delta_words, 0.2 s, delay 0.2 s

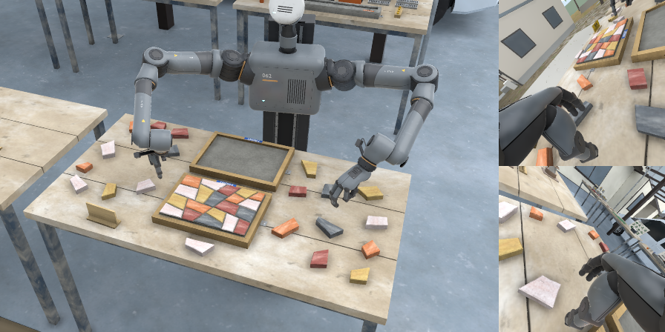R -349 1144 1411, 1 100 0, -36 0 93, 72, tips 17 3 124, 28 91 125, 6 92 125, -13 40 66. L 327 1135 1235, 0 100 1, 86 -1 51, 66, tips 17 -6 124, 27 -87 125, 6 -89 125, -13 -40 67. Base. Camera 1190, 0 63 78, 100 0 0

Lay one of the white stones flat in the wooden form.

R left 46 down 22 near 29 tipnear 1 ccw 9 tipleft 1 close 3t500501500i500498500m500498499r500500500 L left 43 down 33 near 61 tipaway 0 close 3t500499500i500501500m500503500r500500500 B500500500
